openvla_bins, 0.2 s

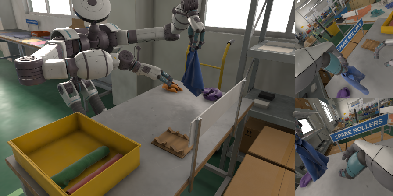R 102 -101 1187, 65 36 67, 59 31 -75, 40, tips 21 28 153, 30 88 154, 6 88 154. L 263 -283 1190, -1 91 42, -41 -39 83, 0, tips 22 -46 154, 33 -63 155, 5 -58 153. Base. Camera 1465, 1 -91 -42

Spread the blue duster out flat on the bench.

131 124 134 137 145 128 87 128 128 128 128 128 128 128 128 128 129 128 126 128 116 122 0 128 128 128 128 128 128 128 128 128 128 128 128
